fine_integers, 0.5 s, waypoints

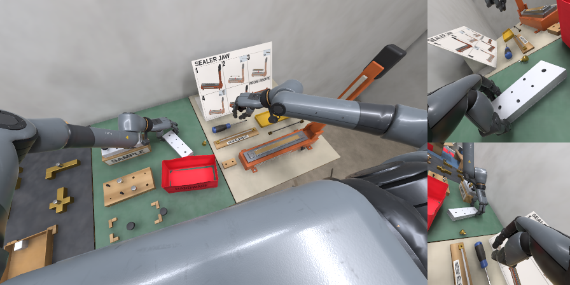R 506 -246 176, 14 14 -98, 67 71 20, 0, tips 17 37 124, 24 56 125, 6 44 75, -13 40 67. L 592 70 31, 3 -7 -100, -39 92 -7, 50, tips 16 -12 124, 26 -79 124, 6 -77 124, -14 -43 56. Base. Camera 113 -19 718, 48 -14 -87, -28 -96 0
50600,-24553,17639,11265,28347,2785,0,1706,3657,12386,2431,5637,12533,560,4383,7492,-1309,4008,6659,59211,7011,3067,-6305,30628,-1084,5000,1645,-1168,12361,2646,-7888,12448,560,-7748,12438,-1359,-4312,5613,0,0,0

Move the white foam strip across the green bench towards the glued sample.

50634,-24563,17620,11307,28328,2738,0,1716,3670,12384,2440,5632,12534,560,4386,7579,-1302,4006,6682,59239,7013,2351,-6437,30528,-990,3526,1906,-4293,11683,2547,-6194,12147,560,-6070,11952,-1348,-4316,5605,-15,0,11
